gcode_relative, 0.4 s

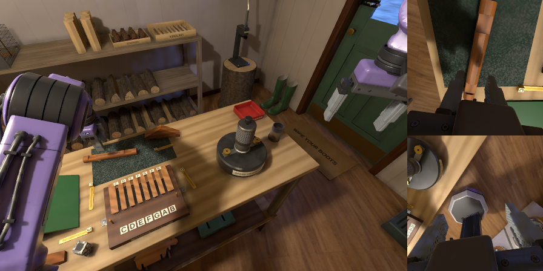R 480 -300 1208, 0 0 -100, -22 -97 0, 94. L 565 450 937, 0 0 -100, -95 -31 0, 35. Base. Camera 130 8 1489, 68 7 -73, 10 -100 0

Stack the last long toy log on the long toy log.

T2 G91 G1 X1.0 Y-4.9 Z-46.7
